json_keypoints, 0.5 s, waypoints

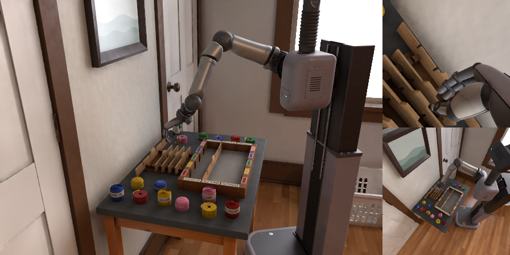R 570 -127 107, -1 0 -100, 95 -32 -1, 14, tips 12 26 105, 17 52 105, 3 52 105, -11 53 103. Base. Camera 659 1192 679, -12 -92 -36, -99 14 -2
{"arm": {"points": [571.3, -127.2, 226.6, 554.5, -121.7, 106.7, 586.3, -132.4, 106.5], "thumb": [12.2, 26.2, 104.7], "index": [17.2, 52.3, 105.2], "middle": [3.4, 52.5, 105.4], "ring": [-10.6, 53.5, 102.6]}, "base": [0.0, 0.0, 0.000]}

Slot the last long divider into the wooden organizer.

{"arm": {"points": [657.8, -167.3, 211.1, 642.3, -161.0, 91.2, 672.9, -174.5, 91.1], "thumb": [12.2, 26.3, 104.7], "index": [17.2, 52.4, 105.2], "middle": [3.7, 53.3, 105.5], "ring": [-10.5, 53.8, 102.5]}, "base": [-0.1, 0.1, 0.000]}
